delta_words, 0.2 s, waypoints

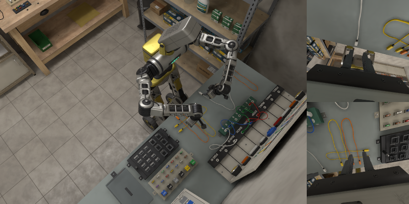R 189 1442 553, 0 100 0, -71 0 -71, 28. L 318 1527 828, -39 85 36, -68 0 -73, 28. Base. Camera 2469, -4 89 44, 100 5 0

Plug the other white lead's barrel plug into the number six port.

R right 0 L left 22 down 12 away 25 tipaway 8 ccw 2 tipleft 8 B500500500
